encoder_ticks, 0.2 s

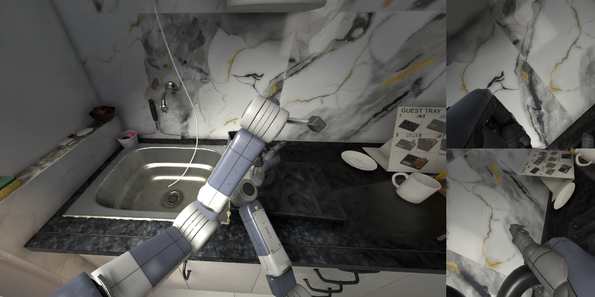R joints -23 25 -4 91 -75 -62 161, 630 -148 1033, 99 8 11, 9 -99 -12, 0, tips 66 95 80, 21 41 70, 4 40 60, -12 40 57, -29 46 64. L joints -32 67 -15 83 -16 -86 23, 580 -132 1152, 51 -13 -85, -83 21 -52, 0, tips 21 -44 80, 17 -48 125, 6 -44 74, -10 -40 66, -22 -39 60. Torso joints 525. Base. Camera 123 -1 1400, 79 3 -61, 3 -100 0
1787,2331,2001,3079,1193,1339,3877,0,66,95,80,21,41,70,4,40,60,-12,40,57,-29,46,64,1686,2812,1873,2988,1867,1064,2315,0,21,-44,80,17,-48,125,6,-44,74,-10,-40,66,-22,-39,60,525,0,0,2048

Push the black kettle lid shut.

1781,2338,2003,3080,1204,1329,3880,0,64,96,80,22,44,64,5,44,56,-12,41,54,-29,46,63,1689,2810,1875,2994,1870,1063,2313,0,21,-44,80,17,-47,124,6,-44,74,-10,-40,67,-22,-39,60,526,-2,-40,2040
